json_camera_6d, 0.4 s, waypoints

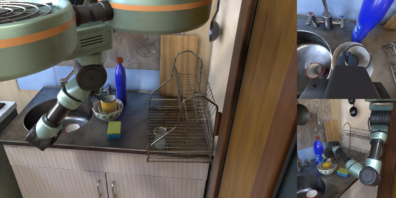R -237 0 1359, 17 30 94, 98 4 -19, 7. Camera 809, 0 -85 -52
{"arm": {"position": [-0.237, 0.000, 1.359], "rotation": [0.095, -0.952, 0.292, 0.982, 0.040, -0.187], "gripper": 0.007}}

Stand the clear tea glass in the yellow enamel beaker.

{"arm": {"position": [-0.237, 0.001, 1.361], "rotation": [0.095, -0.951, 0.293, 0.982, 0.041, -0.185], "gripper": 0.022}}
